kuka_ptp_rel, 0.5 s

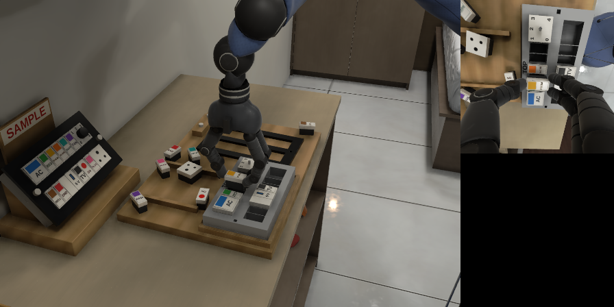R joints 125 13 -115 99 -68 32 4, 734 51 115, -1 1 -100, -99 16 1, 39, tips 0 -31 176, 15 30 178, -15 31 178. Torso joints 465. Base. Camera 587 877 697, 16 -83 -54, -98 -18 -1

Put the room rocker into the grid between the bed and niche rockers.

PTP_REL {A1 -1.52, A2 0.42, A3 -0.08, A4 0.68, A5 0.93, A6 -1.95, A7 0.60}
GRIP(23.7)
SET_thumb({thumb_x 0.0, thumb_y 2.0, thumb_z -0.5})
SET_index({index_x 0.0, index_y -1.5, index_z -0.5})
SET_middle({middle_x 0.0, middle_y -1.5, middle_z -0.5})
